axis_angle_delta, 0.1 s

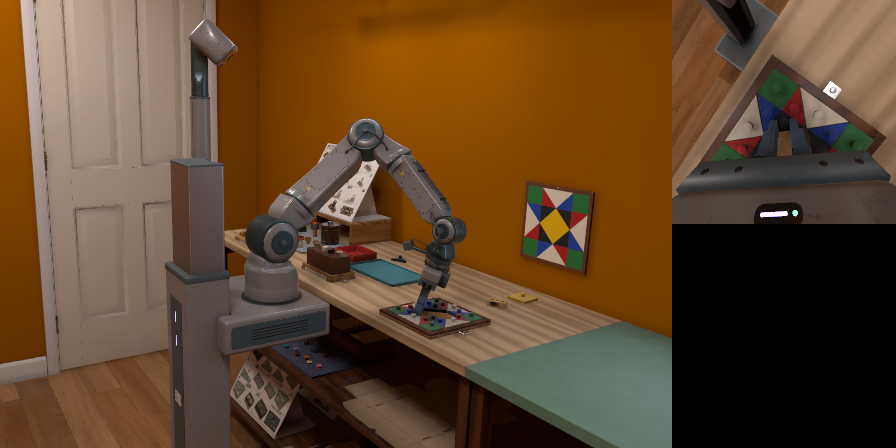R 379 -241 32, -20 22 -95, 76 65 0, 16. Base. Camera -696 -1499 604, 53 82 -21, 85 -53 2

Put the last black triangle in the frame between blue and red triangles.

position: 0.0 0.0 0.2; rotation: 0.94 -0.28 0.17 0.1; gripper: 2.6
base: 0.0 0.0 0.0
